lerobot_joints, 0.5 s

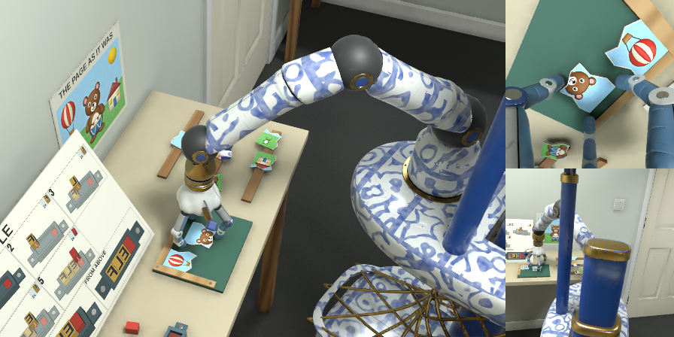R joints -59 48 -12 84 13 47 14, 396 430 26, 0 4 -100, 88 47 2, 75, tips 0 -46 146, 39 23 147, -39 22 146. Torso joints 502. Camera -217 1093 1164, 41 -56 -72, -78 -63 5
{"j1.pos": -59.2, "j2.pos": 47.7, "j3.pos": -11.8, "j4.pos": 84.5, "j5.pos": 13.4, "j6.pos": 47.4, "j7.pos": 14.3, "grip.pos": 53, "thumb_x.pos": 0.0, "thumb_y.pos": -45.6, "thumb_z.pos": 146.4, "index_x.pos": 39.3, "index_y.pos": 23.0, "index_z.pos": 146.7, "middle_x.pos": -39.2, "middle_y.pos": 22.4, "middle_z.pos": 146.3, "t1.pos": 502.0}

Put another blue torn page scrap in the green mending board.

{"j1.pos": -46.2, "j2.pos": 36.4, "j3.pos": 1.3, "j4.pos": 106.8, "j5.pos": 27.7, "j6.pos": 20.2, "j7.pos": 3.4, "grip.pos": 44, "thumb_x.pos": 0.0, "thumb_y.pos": -38.4, "thumb_z.pos": 146.5, "index_x.pos": 33.4, "index_y.pos": 19.6, "index_z.pos": 146.8, "middle_x.pos": -33.4, "middle_y.pos": 19.4, "middle_z.pos": 146.4, "t1.pos": 502.0}
